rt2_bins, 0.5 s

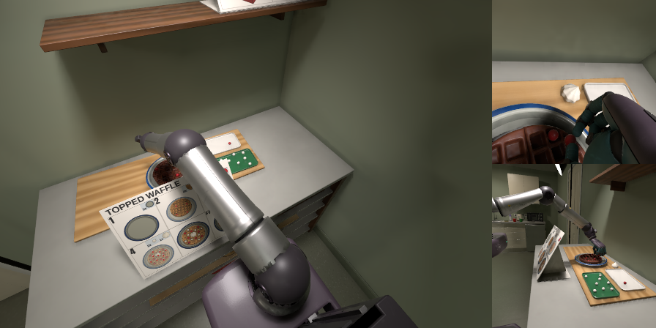R 758 81 68, 0 0 -100, 64 -77 0, 3, tips 18 33 106, 18 58 108, 7 44 66, -10 42 59, -22 41 53. Base. Camera 11 117 808, 56 -32 -76, -49 -87 0

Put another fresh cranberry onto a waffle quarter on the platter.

0 126 160 110 127 129 132 254 128 128 128 128 128 128 128 128 128 128 128 128 128 128 128 128 128 128
